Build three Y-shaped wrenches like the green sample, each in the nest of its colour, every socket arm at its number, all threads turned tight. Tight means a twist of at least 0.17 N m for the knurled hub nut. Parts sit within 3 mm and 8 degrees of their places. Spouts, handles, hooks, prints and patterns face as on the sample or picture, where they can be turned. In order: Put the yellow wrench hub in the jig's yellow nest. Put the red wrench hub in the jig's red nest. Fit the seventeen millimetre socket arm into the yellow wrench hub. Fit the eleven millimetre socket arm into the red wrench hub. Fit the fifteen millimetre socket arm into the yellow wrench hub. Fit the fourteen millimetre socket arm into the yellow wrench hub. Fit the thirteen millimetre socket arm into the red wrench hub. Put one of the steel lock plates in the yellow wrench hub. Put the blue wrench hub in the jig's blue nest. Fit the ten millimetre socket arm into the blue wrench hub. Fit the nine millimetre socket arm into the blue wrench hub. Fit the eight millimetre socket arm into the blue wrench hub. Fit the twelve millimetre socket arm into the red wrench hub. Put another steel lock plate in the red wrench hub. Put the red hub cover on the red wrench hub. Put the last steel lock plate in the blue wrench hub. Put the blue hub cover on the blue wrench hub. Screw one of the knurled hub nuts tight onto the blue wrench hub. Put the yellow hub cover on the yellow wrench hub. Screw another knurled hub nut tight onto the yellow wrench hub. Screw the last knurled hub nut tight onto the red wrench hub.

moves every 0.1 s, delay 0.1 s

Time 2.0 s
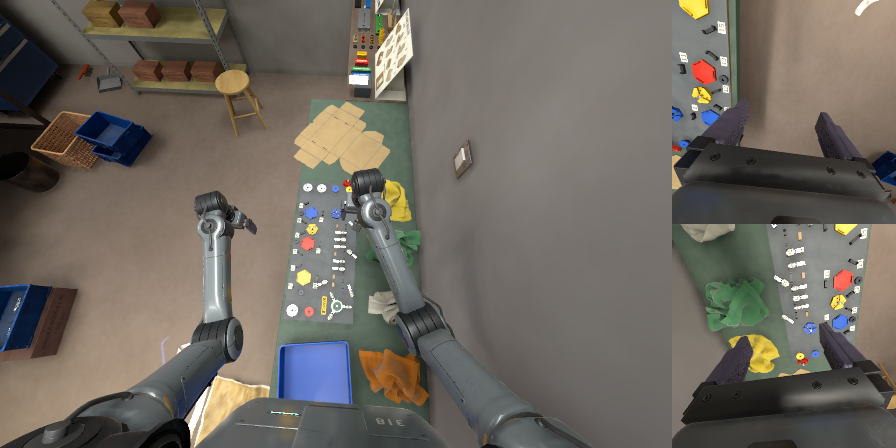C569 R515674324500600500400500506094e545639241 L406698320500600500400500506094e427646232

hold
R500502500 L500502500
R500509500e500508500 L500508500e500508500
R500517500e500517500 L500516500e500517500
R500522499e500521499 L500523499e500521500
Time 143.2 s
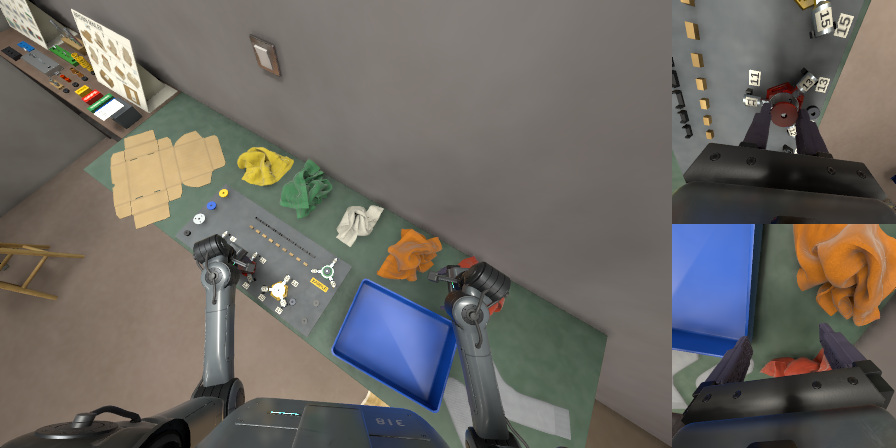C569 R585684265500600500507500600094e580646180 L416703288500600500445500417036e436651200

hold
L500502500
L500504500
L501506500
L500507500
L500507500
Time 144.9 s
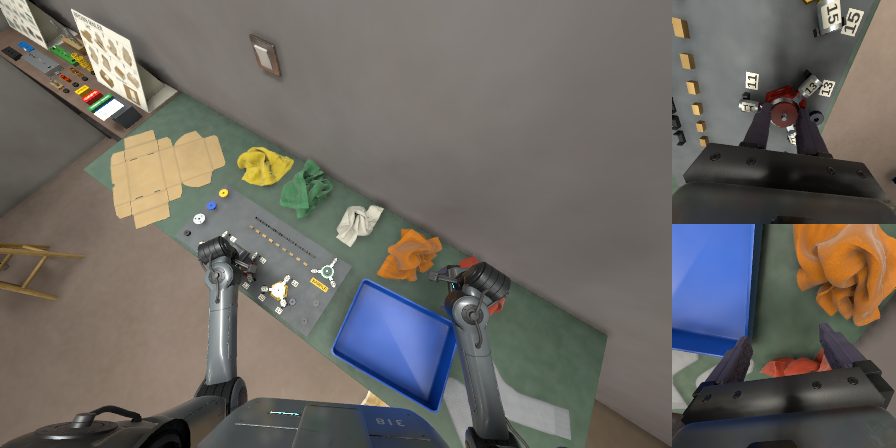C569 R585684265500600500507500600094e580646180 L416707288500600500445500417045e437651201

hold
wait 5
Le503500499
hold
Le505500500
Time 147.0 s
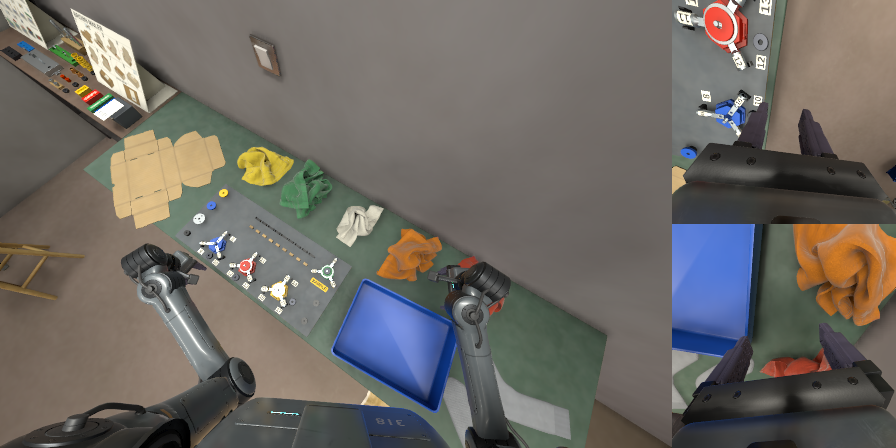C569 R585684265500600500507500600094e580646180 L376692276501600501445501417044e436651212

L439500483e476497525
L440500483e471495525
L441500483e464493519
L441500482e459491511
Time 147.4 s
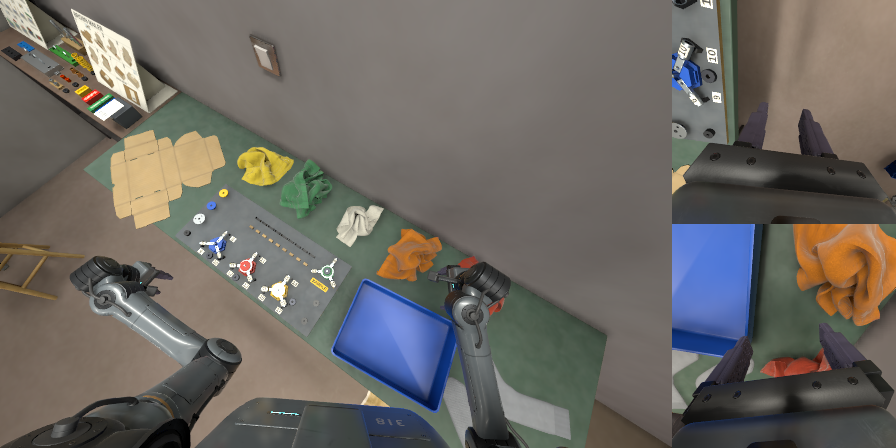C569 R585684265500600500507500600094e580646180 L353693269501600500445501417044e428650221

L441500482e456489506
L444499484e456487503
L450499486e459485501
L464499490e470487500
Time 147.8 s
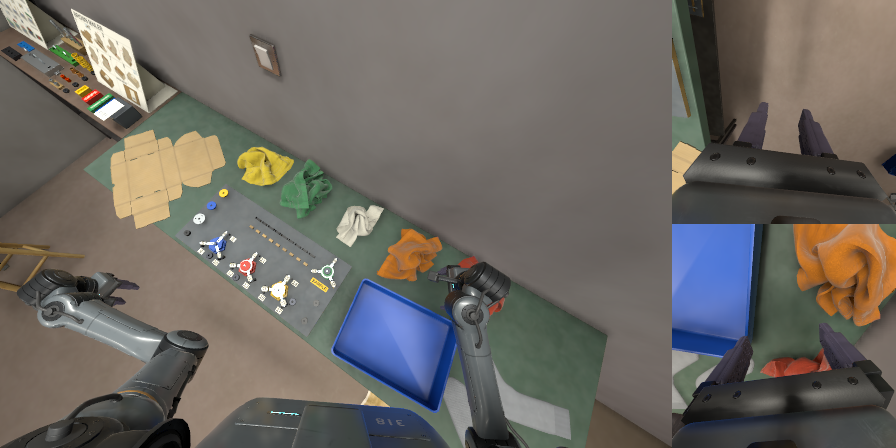C569 R585684265500600500507500600094e580646180 L327692262501600500445501417044e409645225

L479500494
L492501497500500501500
hold
hold
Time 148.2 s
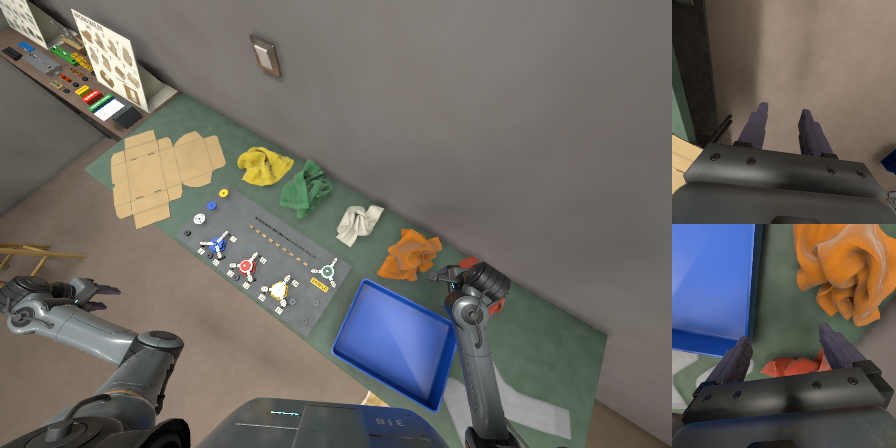C569 R585684265500600500507500600094e580646180 L316692258501600500445501417044e399641225

hold
hold
B506498492
B516494476
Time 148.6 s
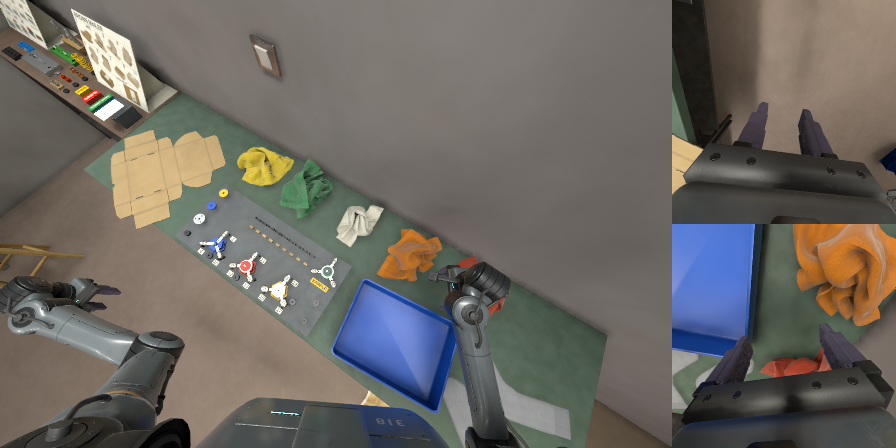C569 R585684264500600499507501600094e580646181 L317692260500600500444500417044e400641227

B526489459
B534485447
B539482440
B540482438
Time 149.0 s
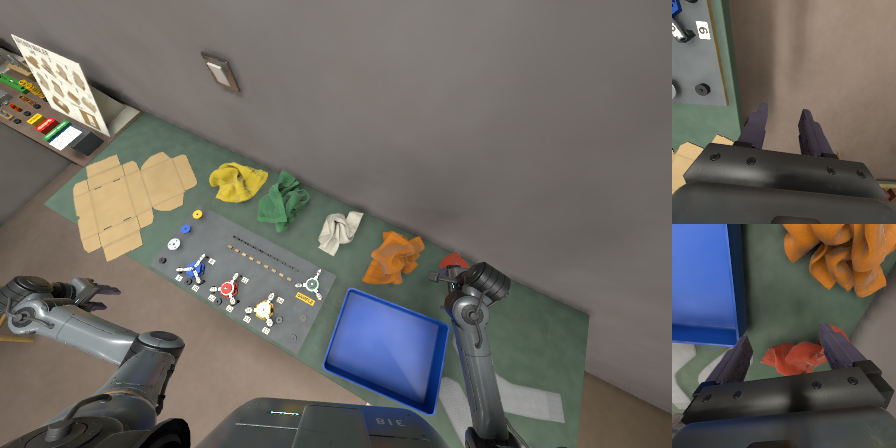C569 R585686264500600500510500599094e577648179 L316695267500600500442500419044e397643226

B536484443
B529487454
B520492470
B509497487
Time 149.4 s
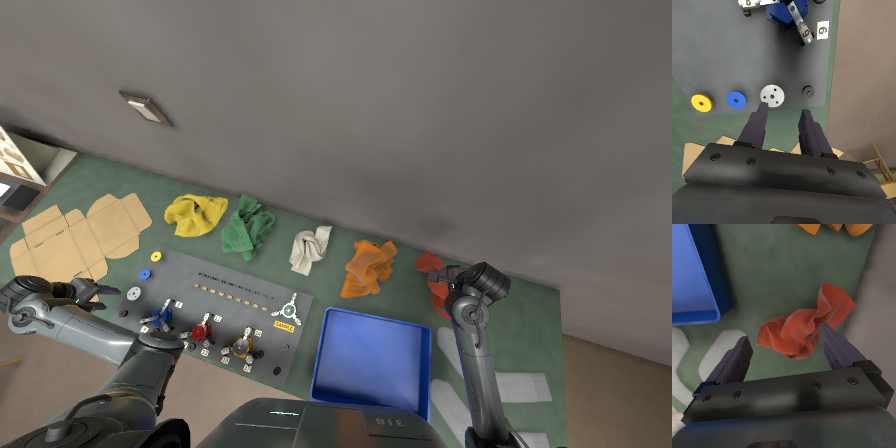C569 R588686267500600500507500600094e581648182 L319695263500600500444500417044e401643226

hold
hold
hold
hold
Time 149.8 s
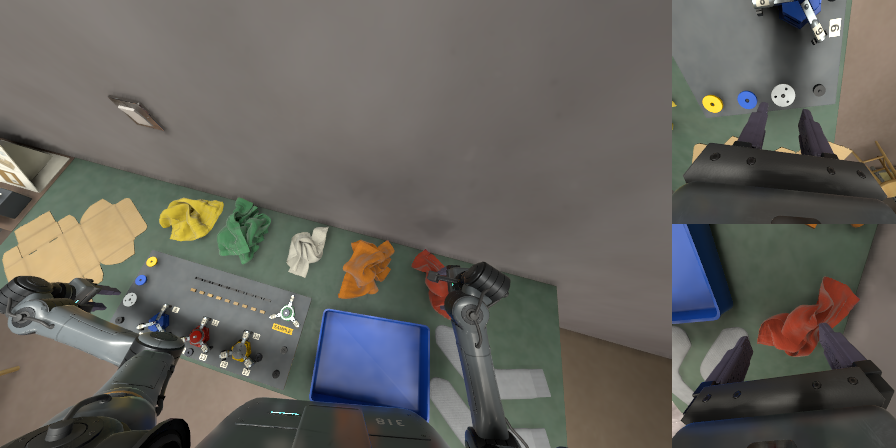C569 R584685266500600500507500600094e580646182 L316693259500600500445500417044e399642226

hold
hold
L501503499500507500515
L501507498500514500500
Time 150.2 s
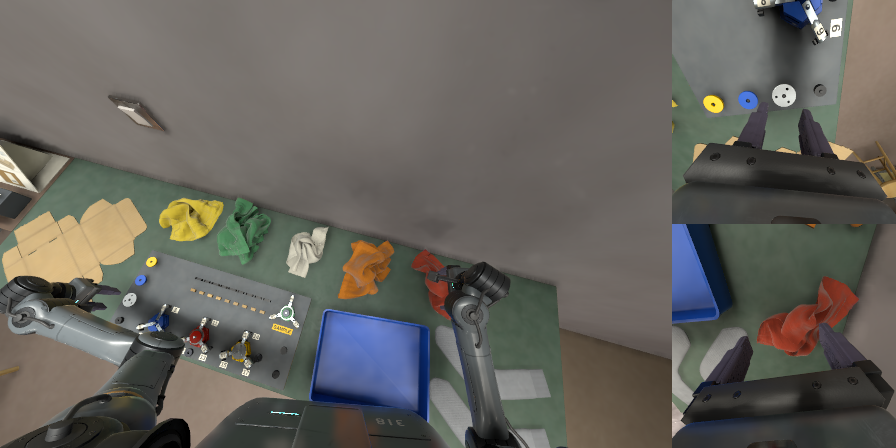C569 R584685266500600500507500600094e580646182 L316693260500600500443500418044e399642226

L501516498500514500500
L501523498500511500500
L501521499500507500500
L501514500
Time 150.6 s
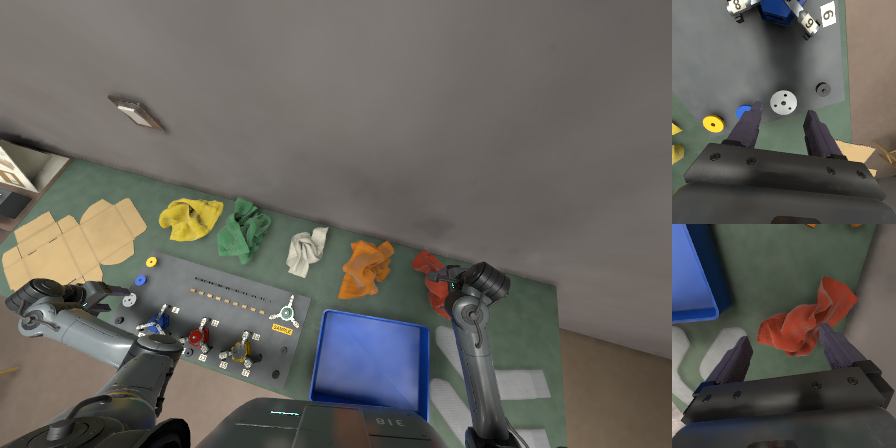C569 R584685266500600500507500600094e580646182 L317702259500600500428500430059e399642224

L500506500
L500502500
hold
hold
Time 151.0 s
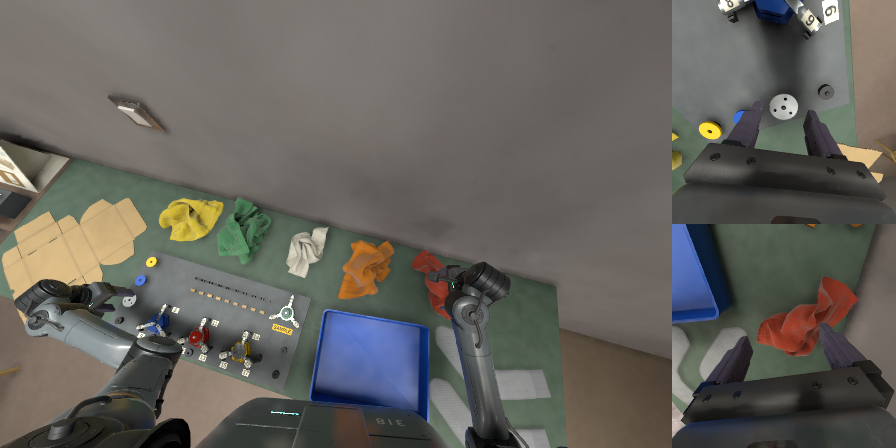C569 R584685266500600500507500600094e580646182 L317704259500600500428500431059e398642224

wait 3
L500505500
L500511500
L500514500
L500515500
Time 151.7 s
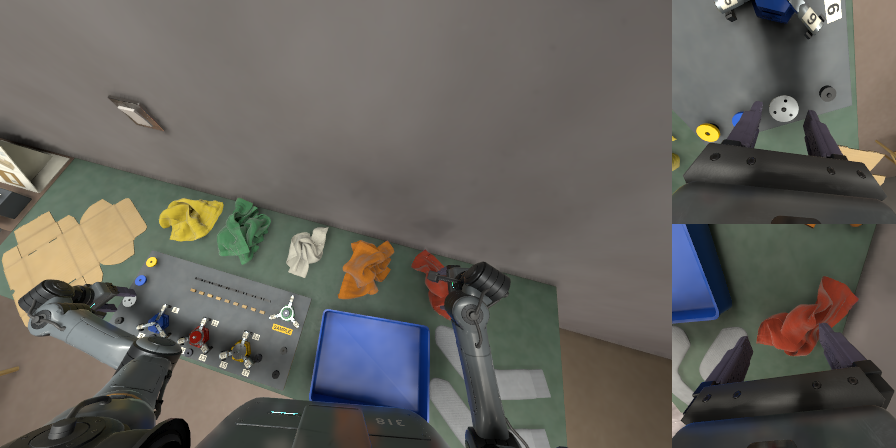C569 R584685266500600500507500600094e580646182 L317706259500600500428500430059e398642223

L499512500
L499507499
L500503499
L500501500
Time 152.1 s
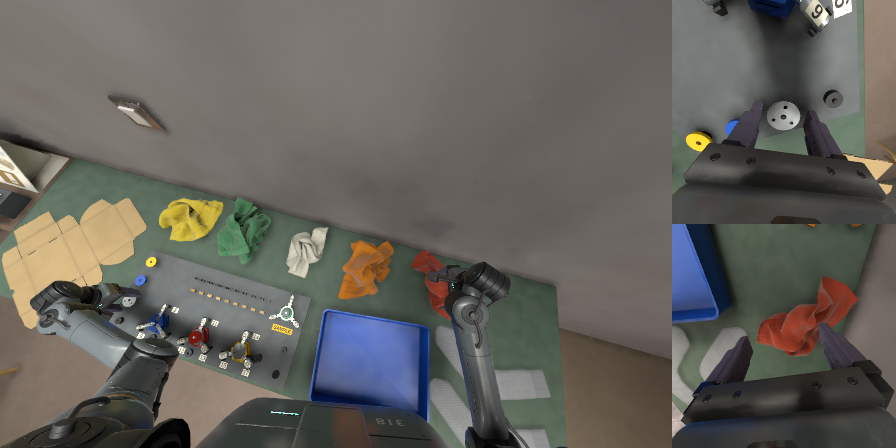C569 R584685266500600500507500600094e580646182 L316711259500600500428500431059e397641223

L500500501500500500460
L500500501500500500460
L500500500500500500460
hold
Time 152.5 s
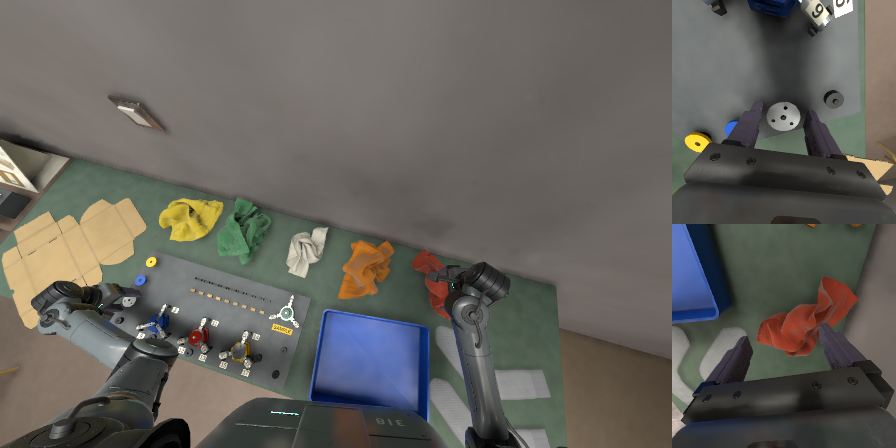C569 R584685266500600500507500600094e580646182 L316711259500600500428500431059e397641223

L500500500500500500460
L500500500500500500490
L500500500500500500490
L500500500500500500490
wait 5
L501493499
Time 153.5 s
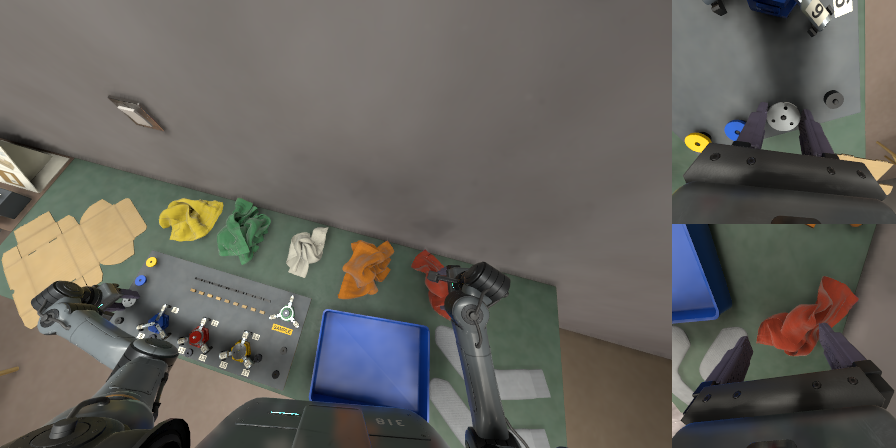C569 R584685266500600500507500600094e580646182 L316711259500600500428500431046e397641223

L504484497
L515476492
L527472484
L540481475
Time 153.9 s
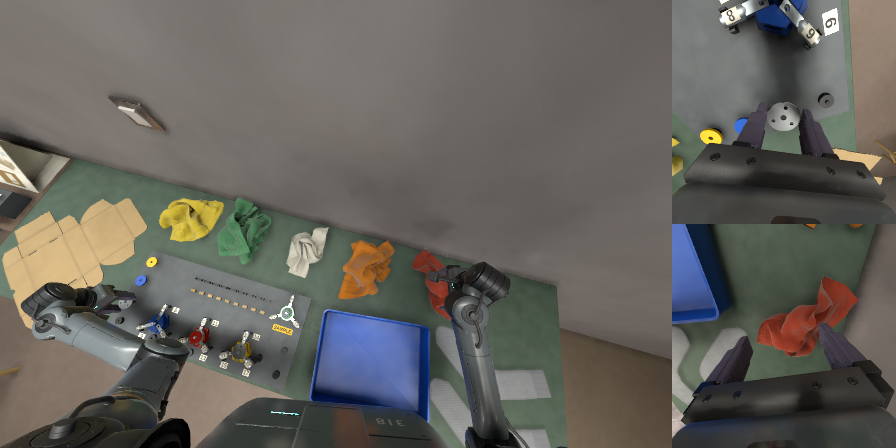C569 R584685266500600500507500600094e580646182 L321703256500600501428500431046e402643222

L548492469
L548498469499499499500
L542500474
L527503483
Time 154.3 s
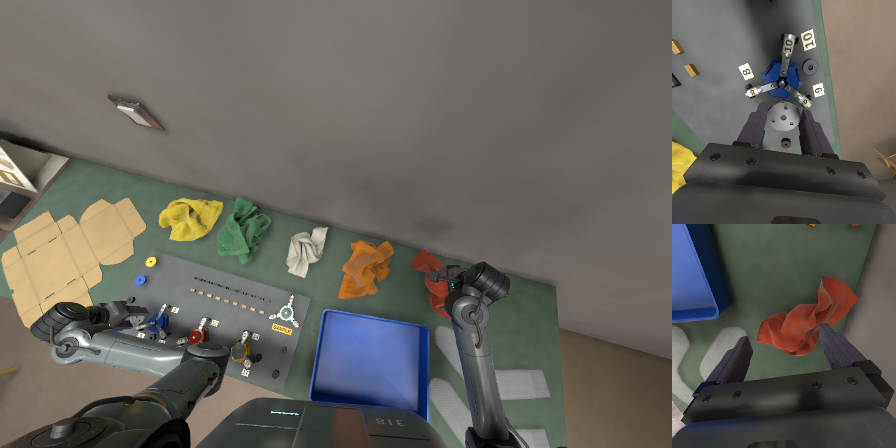C569 R584685266500600500507500600094e580646182 L341699244500600500429500430046e423650220

L514507491
L505509497
L501510499
L500507500
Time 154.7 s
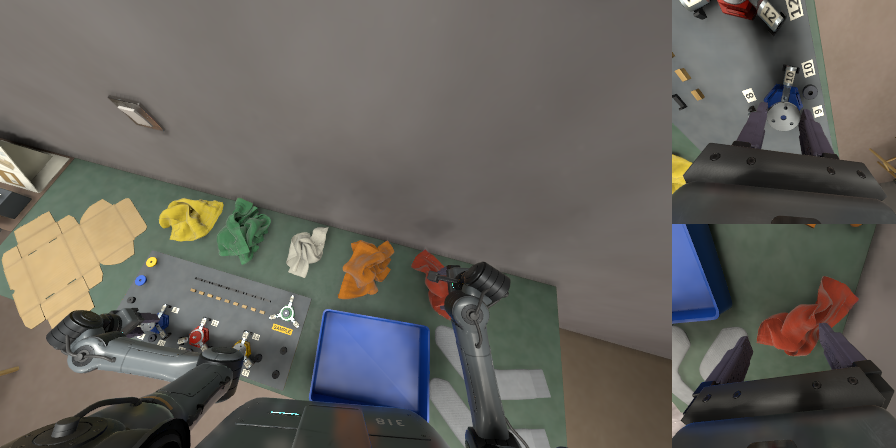C569 R584685266500600500507500600094e580646182 L346702240500600500429500430046e432651217

hold
hold
L500502500
L500504500
L500507500
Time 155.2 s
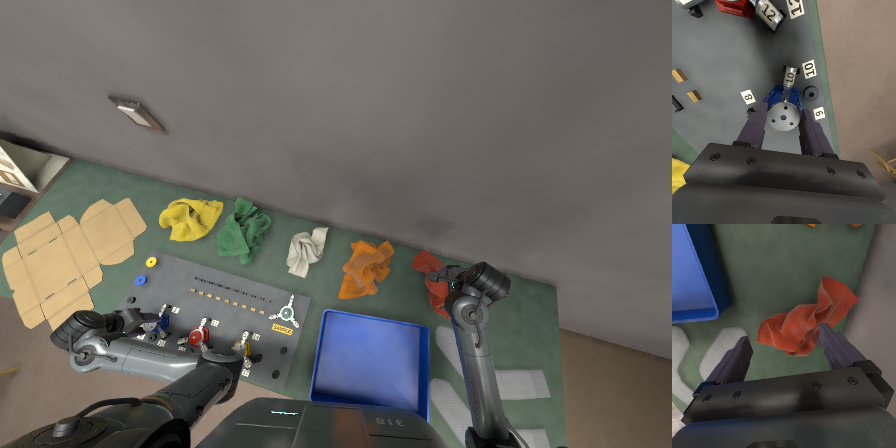C569 R584685266500600500507500600094e580646182 L346704240501600500429500430046e432651216

L500508500
L500508500
L500508500
L500505500500500501500
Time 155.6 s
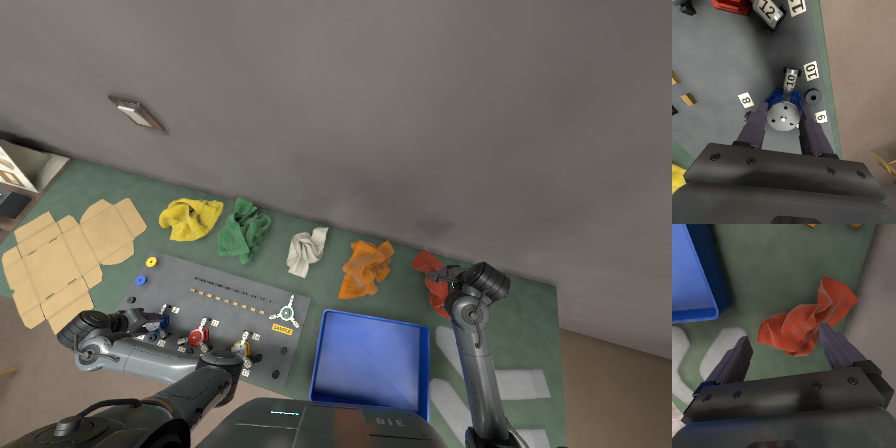C569 R584685266500600500507500600094e580646182 L346707240501600500429500430046e431651215

L500503500
hold
hold
hold
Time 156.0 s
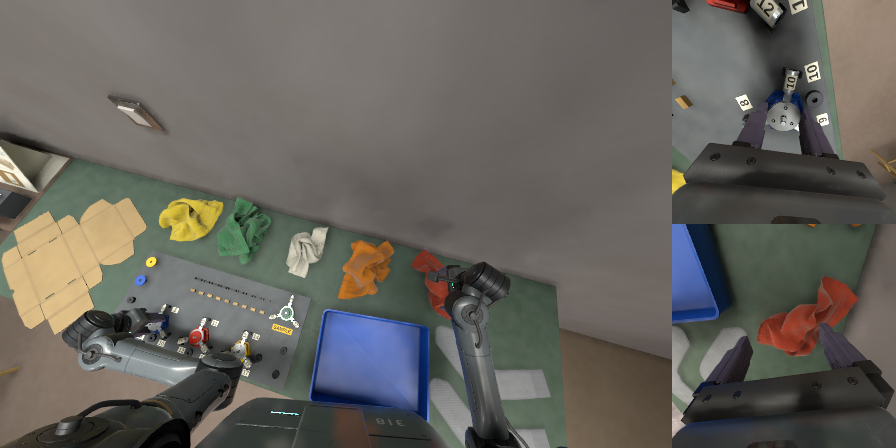C569 R584685266500600500507500600094e580646182 L346709240500600500429500430046e431652214

L500500500500500500510
L500500500500500500506
hold
hold
hold
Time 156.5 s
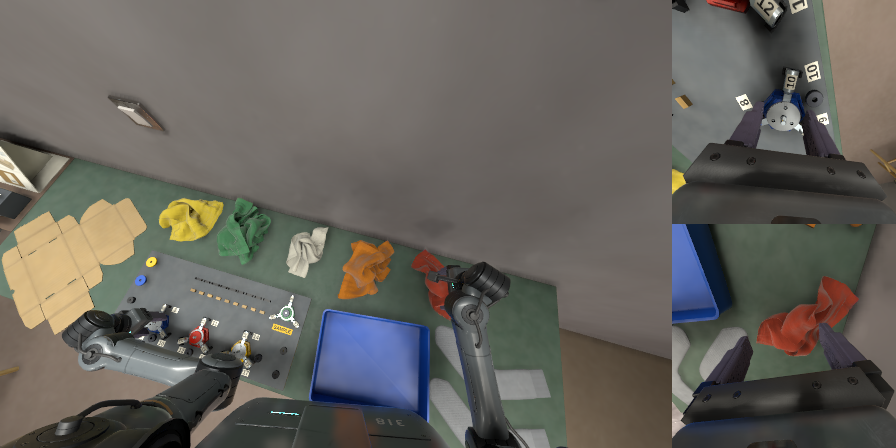C569 R584685266500600500507500600094e580646182 L346709240500600500429500430052e432652214

hold
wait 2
L500494501
L498487503500499500500
L492480511500495500500
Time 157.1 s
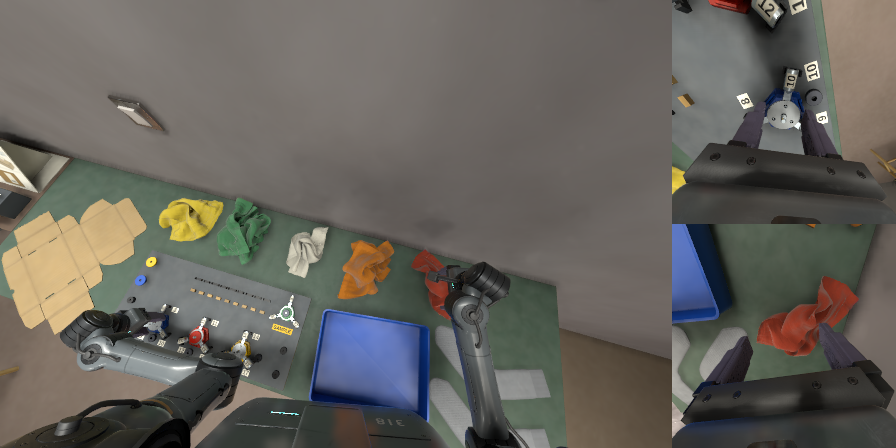C569 R584685266500600500507500600094e580646182 L346707240500600500429500430052e432651214

L485477521500491500500
L477483533500487500500
L471492541500484499500
L468497544500482500500
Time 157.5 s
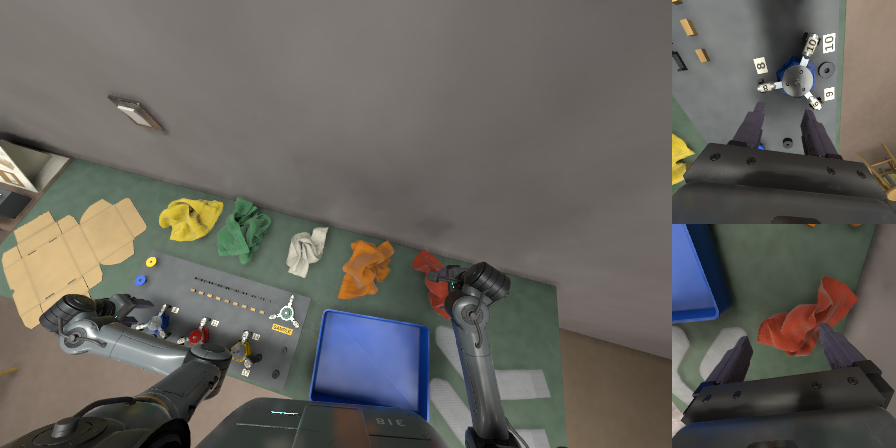C569 R584685266500600500507500600094e579646182 L338699252500600500441500419052e424650219

L467498545500482500500
L470499542500483500500
L473500538501485501500
L482505526501489501500
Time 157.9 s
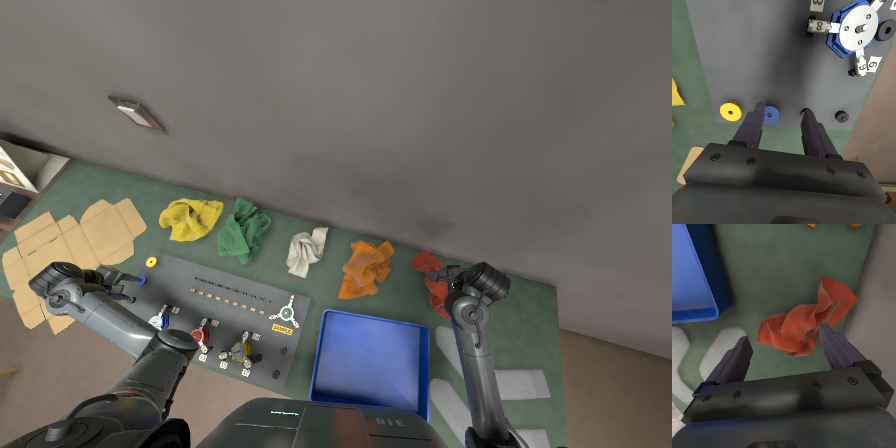C569 R584685266500600500507500600094e580647182 L324699271500600499465500406052e405644227

L490510515500494500500
L496512506500498500500
L499509502
L501505500
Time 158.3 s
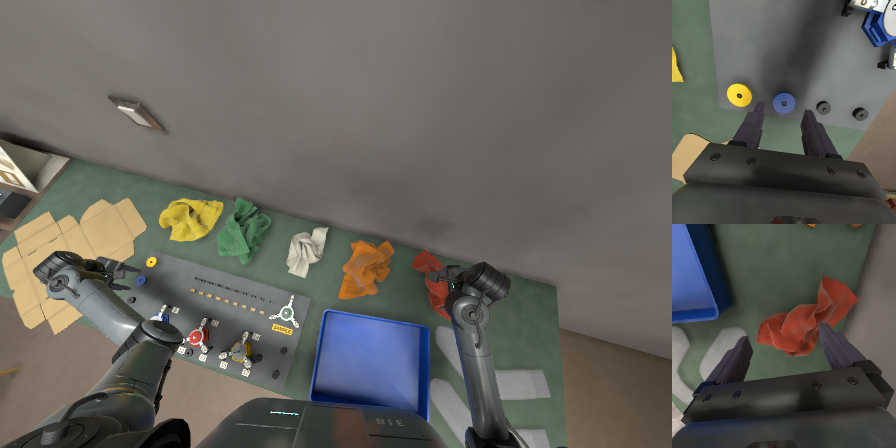C569 R584685266500600500507500600094e580646182 L320703277500600499473500404052e398640231

L501503500
hold
hold
hold
L500505500
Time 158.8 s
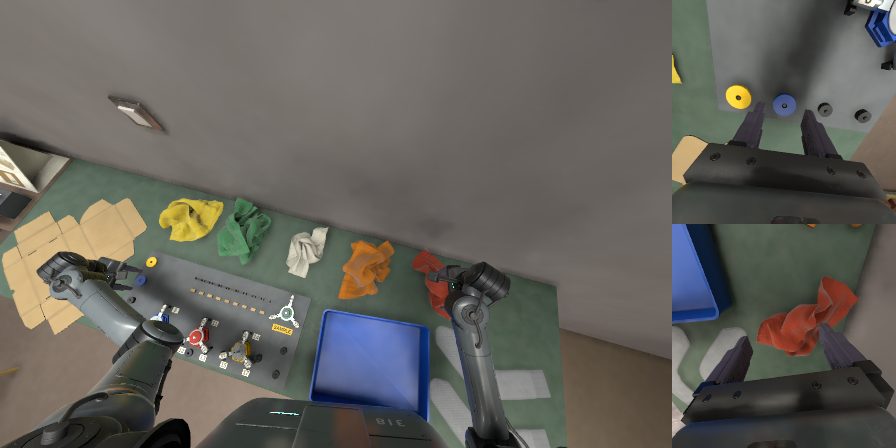C569 R584685266500600500507500600094e580646182 L320704277500600500473500404052e398640231

L500510500
L500513500
L500515500
L500512500
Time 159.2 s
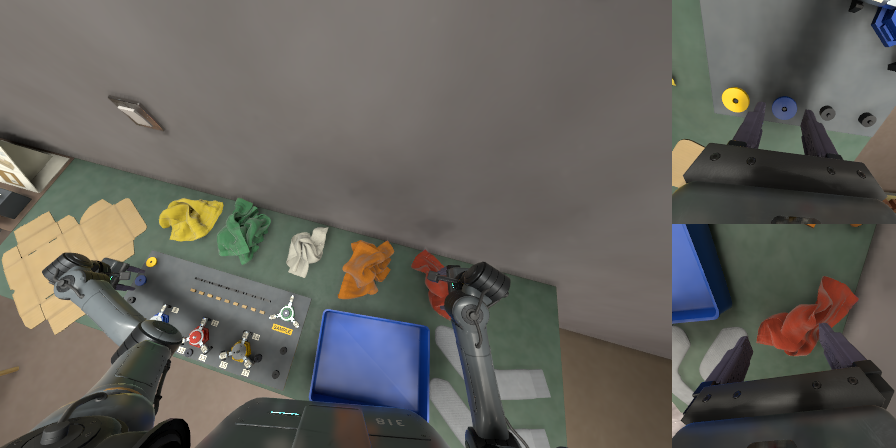C569 R584685266500600500507500600094e580646182 L320707277500600500473500404052e397639232

L500507500
L500503500
hold
L500500500500500500460
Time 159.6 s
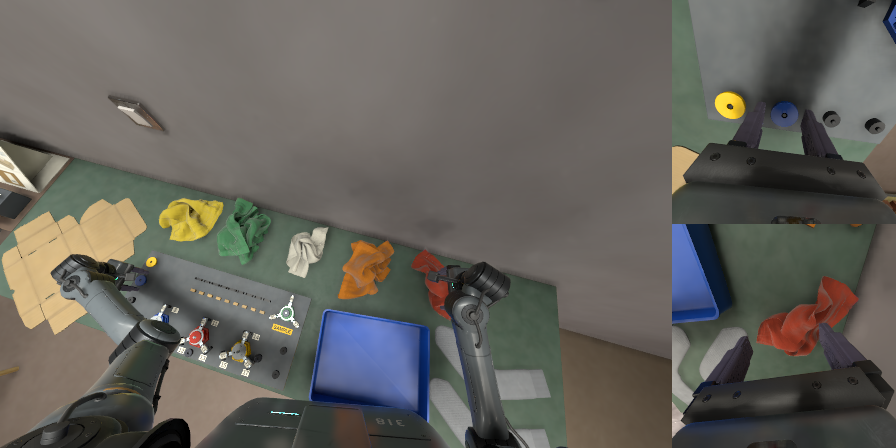C569 R584685266500600500507500600094e580646182 L320711277500600500473500404052e397639232

L500500500500500500460
L500500500500500500460
hold
L500500500500500500460
L500500500500500500490
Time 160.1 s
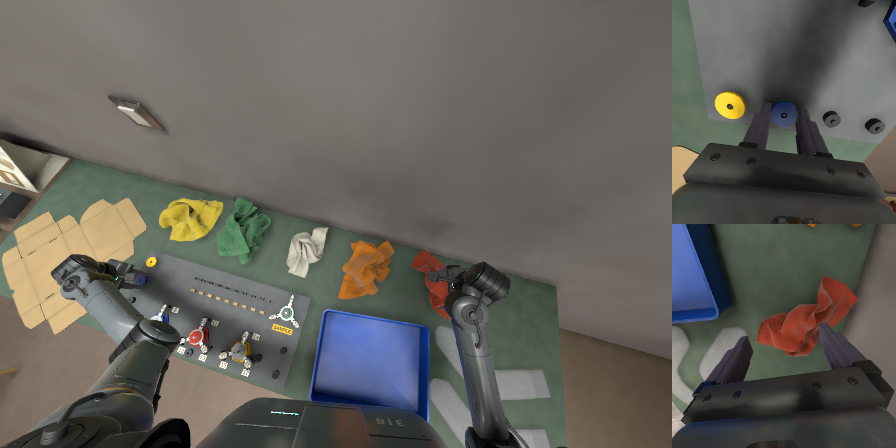C569 R584685266500600500507500600094e580646182 L320711277500600500473500404036e397639232

L500500500500500500490
L500500500500500500490
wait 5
L500493500
L501484499
L505475493
L511471484
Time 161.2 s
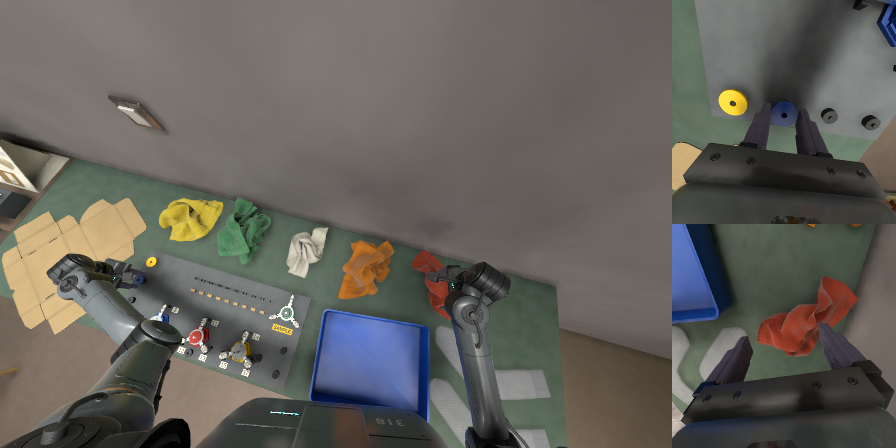C569 R584685266500600500507500600094e580646182 L320708277500600500473500404036e398640231

L521479470
L529490458
L535498450
L536500448
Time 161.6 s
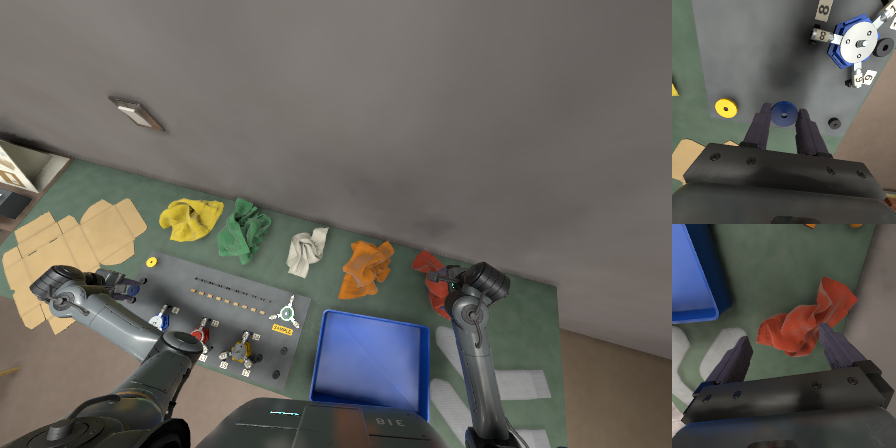C569 R584685266500600500507500600094e580646181 L329698264500600500473500404036e410646224

L533501453
L528502461
L518505475
L508509487
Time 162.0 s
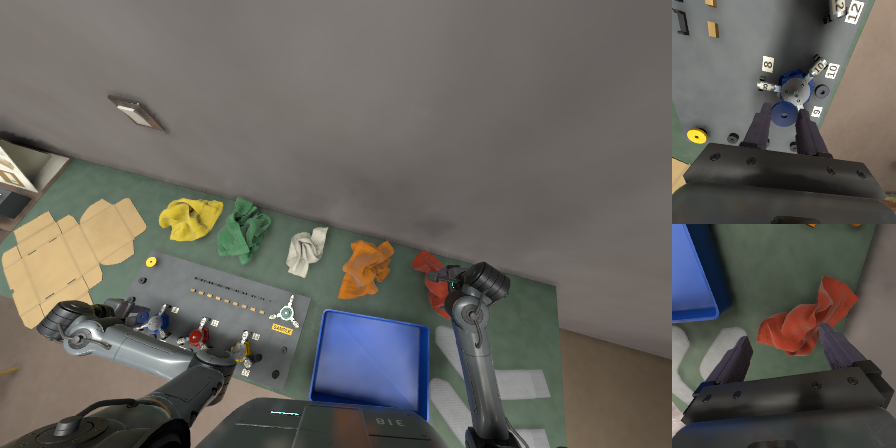C569 R584685266500600500507500600094e580646182 L343698244500600500473500404036e429651215

L502510496
L500510499
L500507500
L500503500
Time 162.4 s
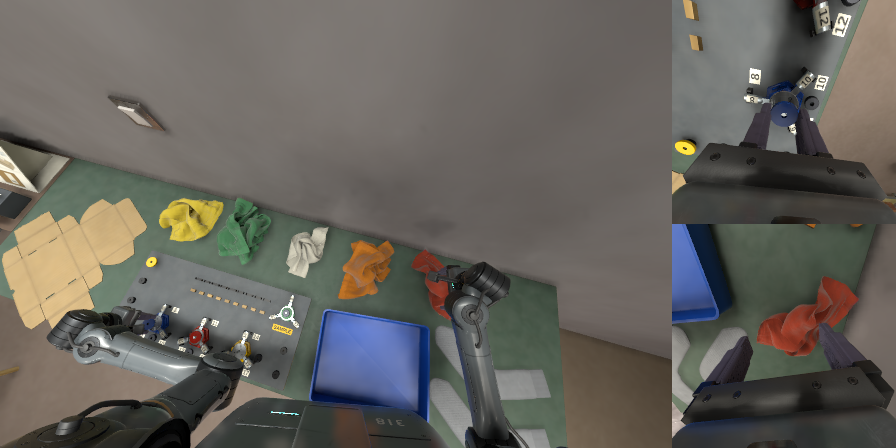C569 R584685266500600500507500600094e580646182 L345703241500600500473500404036e432652214

hold
hold
L500502501
L500504501
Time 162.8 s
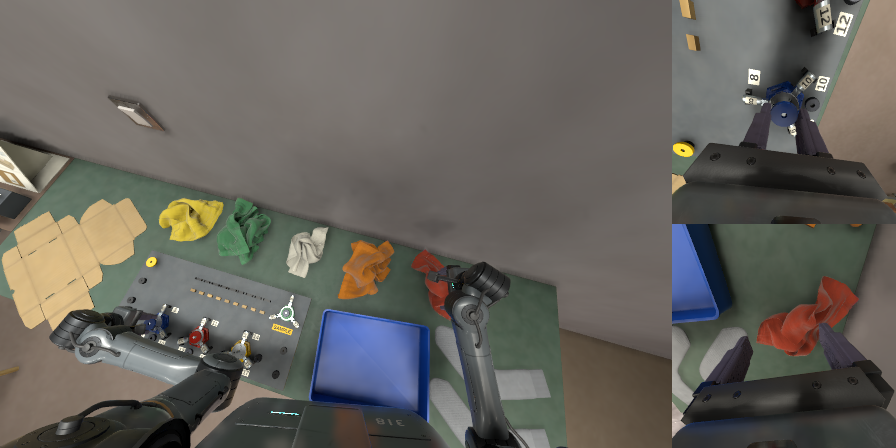C569 R584685266500600500507500600094e580646182 L345703241500600500473500404036e432652214

L500506500
L500507500
L500507500
L500506500
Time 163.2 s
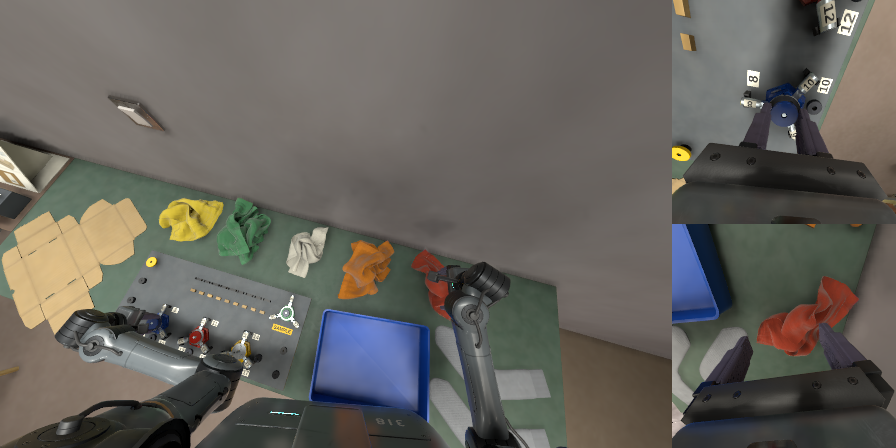C569 R584685266500600500507500600094e580646182 L345706241500600500473500404036e431652213

L500505500
hold
hold
L500500500
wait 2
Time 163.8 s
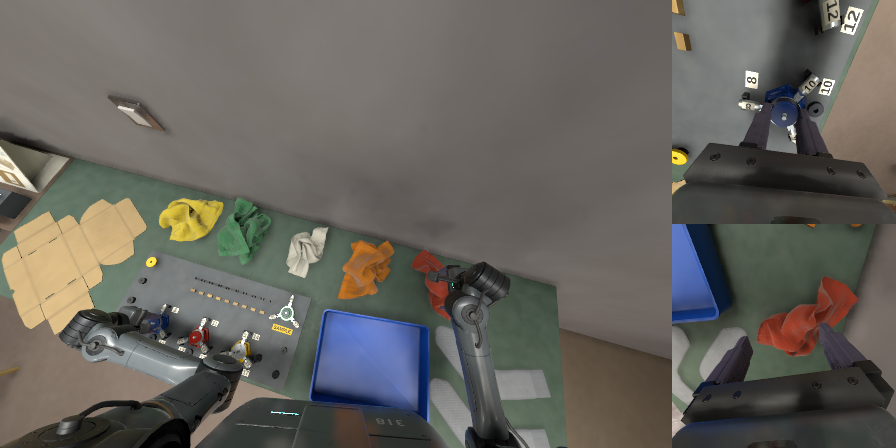C569 R584685266500600500507500600094e580646182 L345708241500600500473500404036e431652213

L500500500500500500510
L500500500500500500508
hold
hold
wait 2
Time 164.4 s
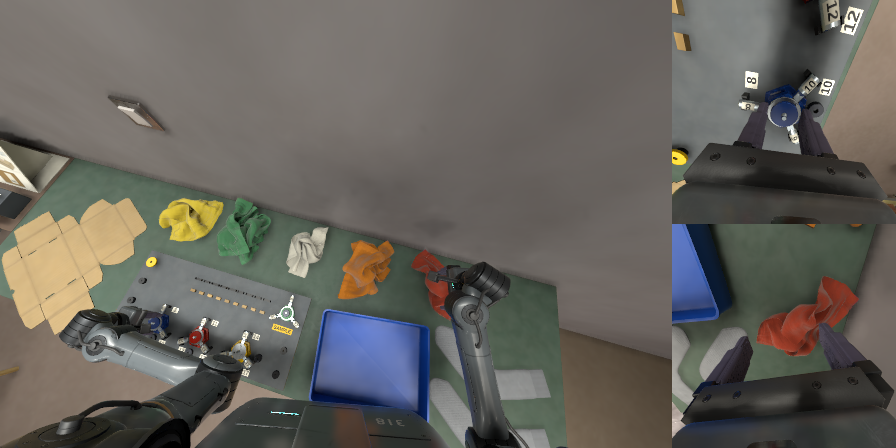C569 R584685266500600500507500600094e580646182 L345708241500600500473500404044e431652213

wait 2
L500494500500498500500
L500488499500495500492
L500486496500486500500
L499487493500475500500
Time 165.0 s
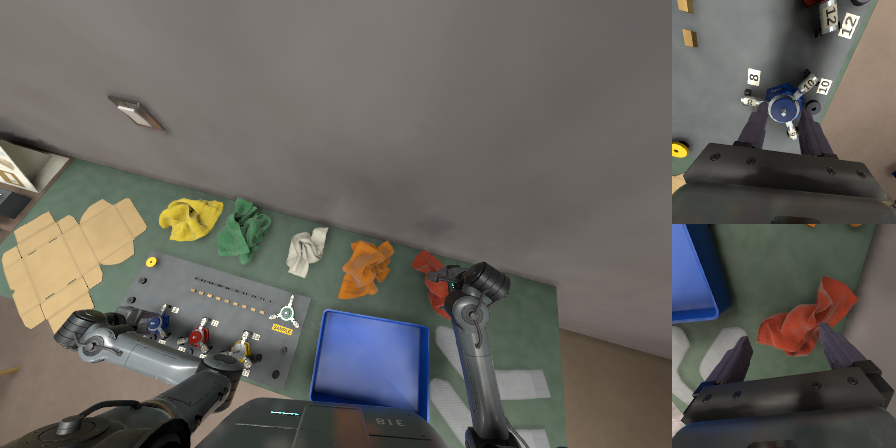C569 R584685266500600500507500600094e580646182 L345704240500600500483500401044e432652213

L498492490500463500500
L498497488500455500500
L498499487500451500500
L498500487500450500500e500500496
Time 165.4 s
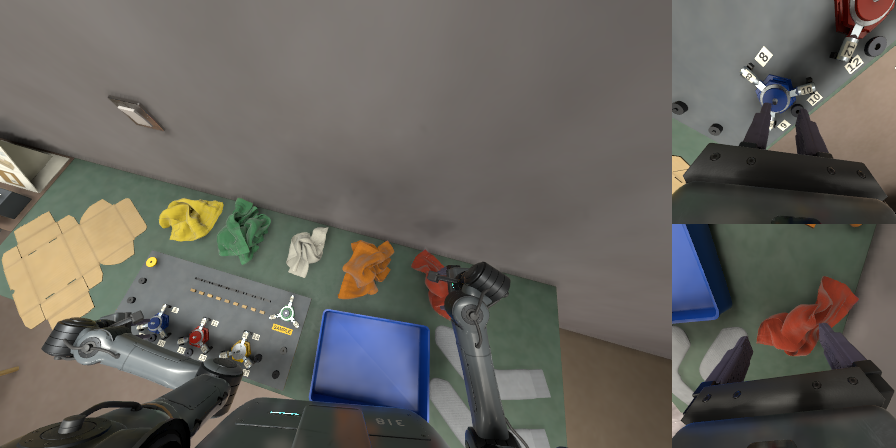C569 R584685266500600500507500600094e580646182 L345702236500600500538500408036e432652211

L498500487500451500500
L498501488500454500500
L498501490500464500500
L499501493500475500500
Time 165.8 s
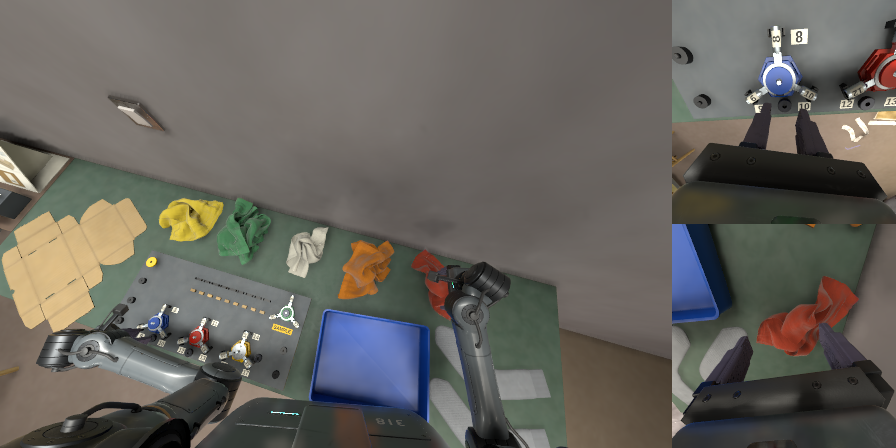C569 R584685266500600500507500600094e580646182 L344702230500600500590500456036e431652209

L500503497500486500500
L500506499500495500500
hold
L500502500
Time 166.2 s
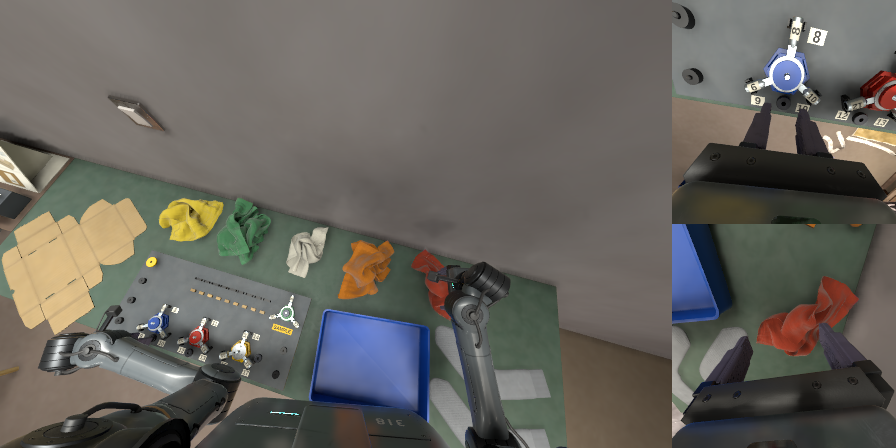C569 R584685266500600500507500600094e580646182 L344703229500600500596500473036e431651208

hold
hold
hold
L500504500
L499508500
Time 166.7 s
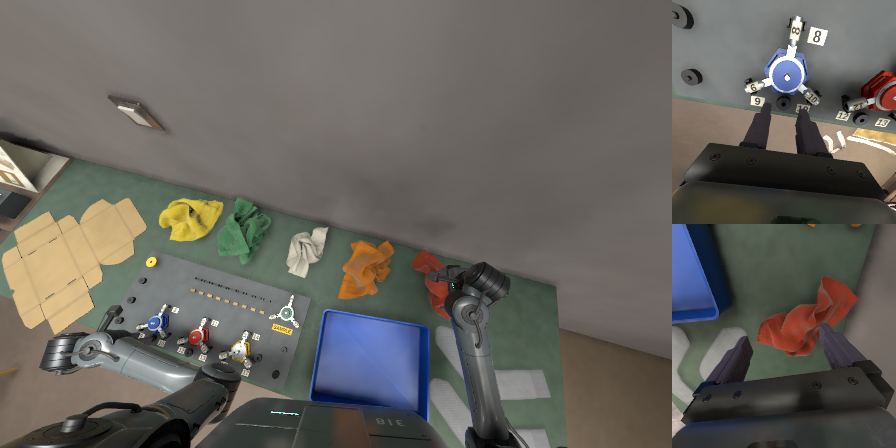C569 R584685266500600500507500600094e580646182 L344704229500600500596500473036e431652208

L500513500
L500516500
L500516500
L500514500
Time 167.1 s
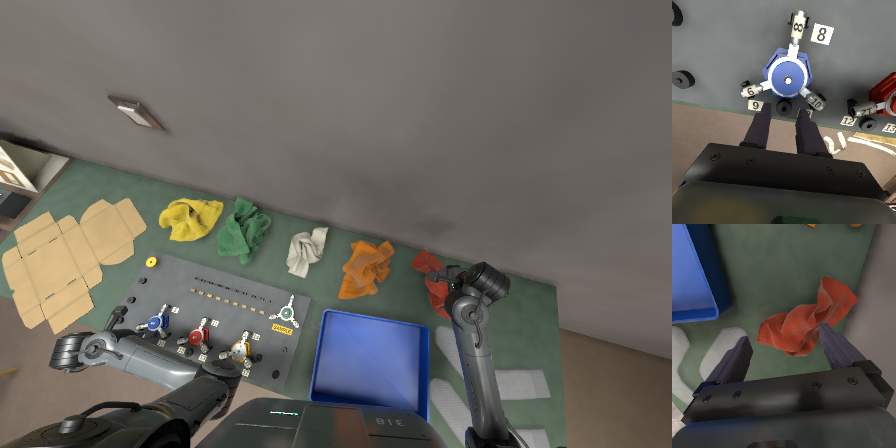C569 R584685266500600500507500600094e580646182 L344709229500600500596500473036e431652210

L500510500
L500506500
hold
hold
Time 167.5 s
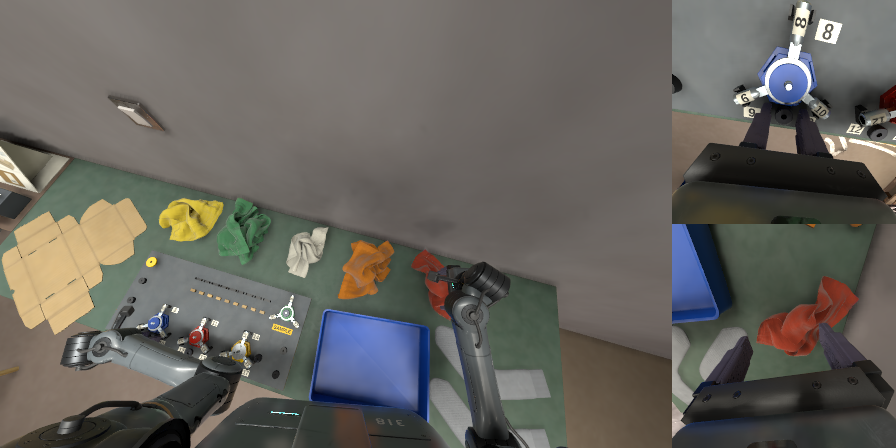C569 R584685266500600500507500600094e580646182 L344714229500600500596500473036e431652212

L500500500500500500464
L500500500
hold
hold
hold
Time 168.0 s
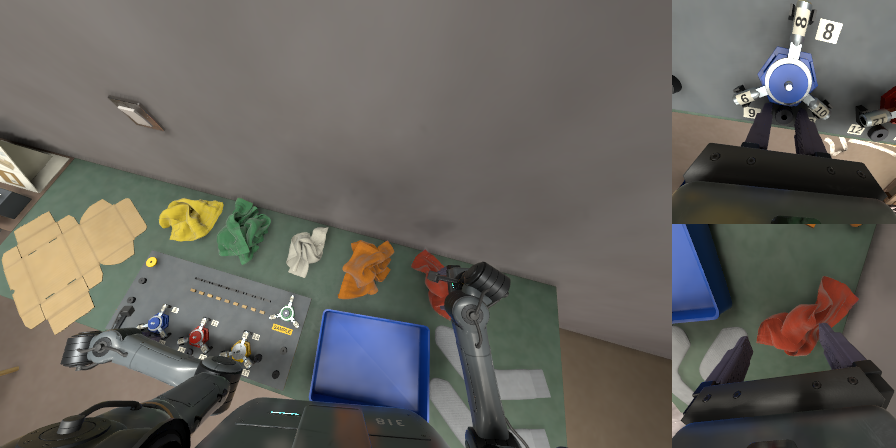C569 R584685266500600500507500600094e580646182 L344714229500600500596500473026e431652212

hold
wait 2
L500495500
L500488501
L501479505500497500500
